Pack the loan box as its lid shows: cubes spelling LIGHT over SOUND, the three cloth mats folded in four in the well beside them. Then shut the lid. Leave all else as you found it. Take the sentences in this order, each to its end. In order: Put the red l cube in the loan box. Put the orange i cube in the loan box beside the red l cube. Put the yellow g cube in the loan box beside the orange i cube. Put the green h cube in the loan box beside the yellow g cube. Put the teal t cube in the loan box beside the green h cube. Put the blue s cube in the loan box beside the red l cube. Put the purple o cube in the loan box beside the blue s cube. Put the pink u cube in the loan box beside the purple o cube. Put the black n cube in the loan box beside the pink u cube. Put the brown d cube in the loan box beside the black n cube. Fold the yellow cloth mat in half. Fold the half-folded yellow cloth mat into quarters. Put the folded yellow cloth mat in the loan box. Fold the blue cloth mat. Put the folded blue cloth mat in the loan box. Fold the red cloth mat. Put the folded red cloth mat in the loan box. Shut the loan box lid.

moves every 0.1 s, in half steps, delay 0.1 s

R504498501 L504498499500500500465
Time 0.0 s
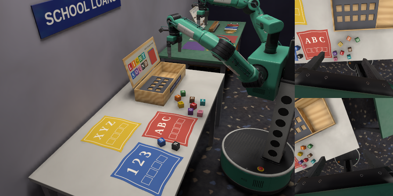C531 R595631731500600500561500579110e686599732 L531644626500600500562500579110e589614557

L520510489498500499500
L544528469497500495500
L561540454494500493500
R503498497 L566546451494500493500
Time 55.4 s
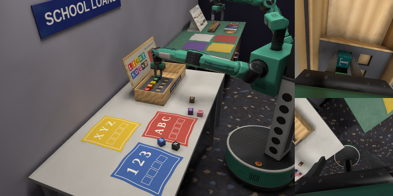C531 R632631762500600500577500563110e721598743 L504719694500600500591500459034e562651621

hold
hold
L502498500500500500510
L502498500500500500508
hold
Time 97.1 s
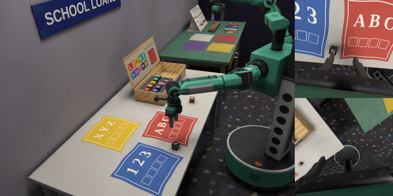C531 R632631761500600500577500563110e721599743 L520704519500600501550499587054e612649536

L505552453
L505564464
L504562468
L504538483
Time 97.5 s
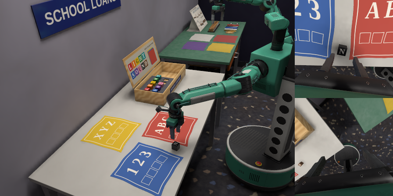C531 R632631762500600500577500563110e721599743 L521716509500600500554500584054e610654534

hold
L504496499
hold
hold
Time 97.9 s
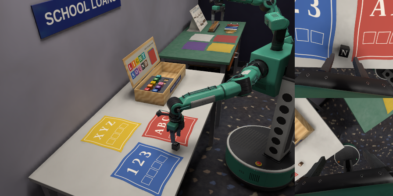C531 R632631762500600500577500563110e721599743 L521719507500600500554500584054e610657534

hold
L500498500
L500498500500502502500
hold
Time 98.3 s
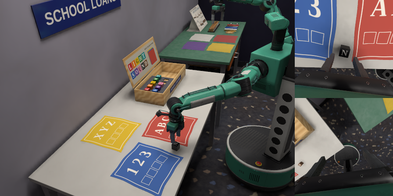C531 R632631761500600500577500563110e721599743 L520719507500600500554500584054e610657534

L502498500500500500500
hold
hold
L504524501500502500500
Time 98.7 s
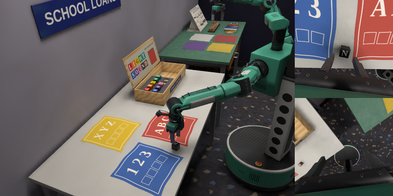C531 R632631762500600500577500563110e721599743 L520719507500600500555500584054e609657534

L505552503500504500500
L503564503500506500500
L503560503500506502500
L503536503
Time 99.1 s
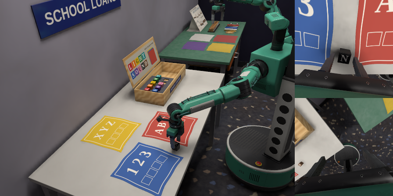C531 R632631761500600500577500563110e721599743 L520730507500600500557500582054e609660534

L504510501500502500500
hold
hold
L502496500500500500492
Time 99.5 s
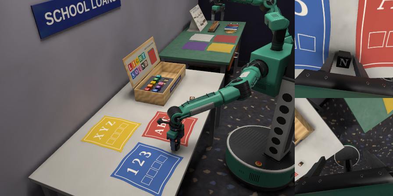C531 R632631762500600500577500563110e721599743 L521733508500600500559500581054e609662533

hold
L502498500500500500492
L502498500500500502492
L502498500500500502492
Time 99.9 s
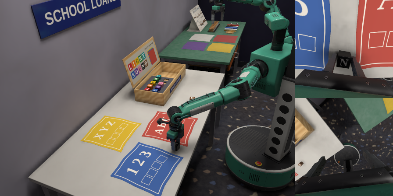C531 R632631762500600500577500563110e721599743 L521733508500600500559500581038e609662533

L504496499500500500492
L502496500500500500492
hold
L502498501500500500492
hold
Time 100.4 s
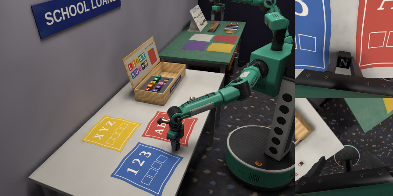C531 R632631762500600500577500563110e721599743 L521733508500600500559500581034e609662533

hold
hold
L502456501
L502416510e506466507
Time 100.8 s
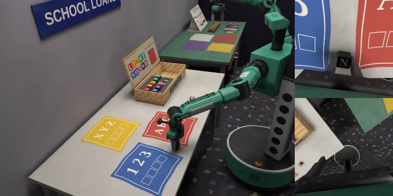C531 R632631761500600500577500563110e721599743 L521733508500600500559500581034e609662533

L504408532500498500500
L501422555500496500500
L499434572500496500500
L500440582500496500500
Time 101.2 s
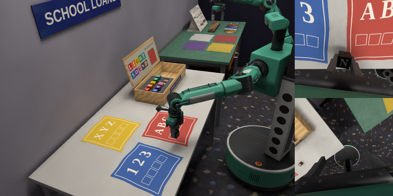C531 R632631762500600500577500563110e721599743 L520715516500600499557501582034e612654534

L501444586502494500500
L501446588502494500500
L500456591
L499470597500496500500
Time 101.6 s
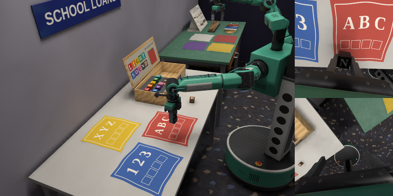C531 R632631762500600500577500563110e721599743 L519704535500600500554500584034e613648535

L498486599e485488514
L499494603502496500500e481492515
L501496603e477496516
L499496603500498502500
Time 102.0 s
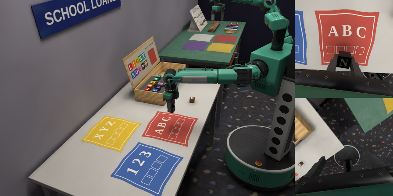C531 R632631762500600500577500563110e721599743 L518701556500600500552500586034e611645538

R504498499 L499496603500496502500
L499498603
L499498603502498500500
L501498603502498500500
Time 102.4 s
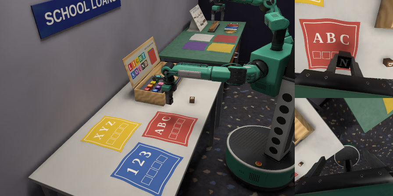C531 R632631762500600500577500563110e721599743 L517701579500600499550501587034e605645542

L501498603500496500500
L499496603e450520533
L499496603500498500500
L500498601500496502500
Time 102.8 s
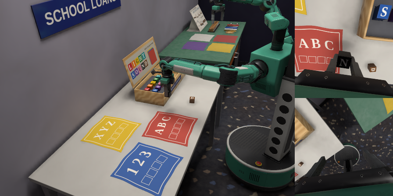C531 R632631761500600500577500563110e721599743 L516701601500600499548501588034e595648548

L499498597502496501500
L500498591
L500498582502498500500
L500496576e472466552
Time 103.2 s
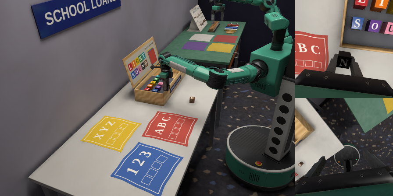C531 R632631761500600500577500563110e721599743 L515701621500600500546500589034e584656556

L501494578500498502500
L501492588500496502500
L500496599
L497496604502498501500
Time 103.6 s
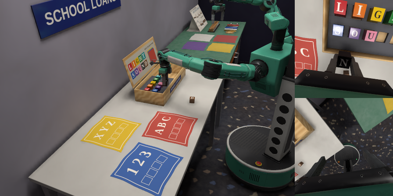C531 R632631761500600500577500563110e721598743 L515701639500600499544501590034e579646568

L497496606502498501500
L499496603502496501500
L500498601
L500512582502498501500
